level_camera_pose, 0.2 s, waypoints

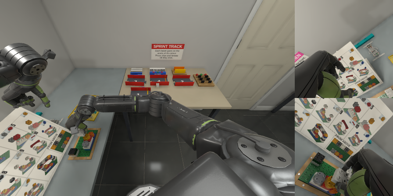R -344 527 284, 1 100 0, -100 1 1, 14, tips 16 27 124, 16 67 125, 7 45 62, -11 42 56, -22 42 51. L -432 324 293, -3 100 0, 100 3 -1, 28, tips 15 -17 124, 15 -76 125, 7 -44 74, -10 -41 65, -21 -39 59. Base. Camera 1438, 0 70 71, 100 0 0
R414632321501600500400501501014t500500500i500500500m500500500r500500500l500500500 L392581323497600500600503499028t500500500i500500500m500500500r500500500l500500500 B500500500

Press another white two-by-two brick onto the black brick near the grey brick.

R406633312501600500400501500000t504536484i506464483l501499501 L385580311497600499600503499027
